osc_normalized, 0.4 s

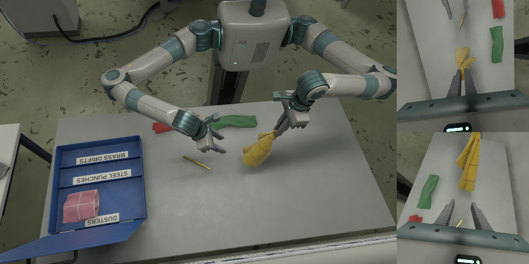R 548 -200 1130, 0 57 -82, 100 0 0, 51. L 553 9 1222, 7 -9 -99, -100 0 -7, 10. Base. Camera 939 -376 2045, -45 8 -89, 12 99 4

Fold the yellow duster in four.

[0.001, 0.010, 0.005, 0.000, 0.000, 0.000, 0.21, 0.001, 0.009, 0.000, 0.000, 0.000, 0.000, 0.91, 0.000, 0.000, 0.000]
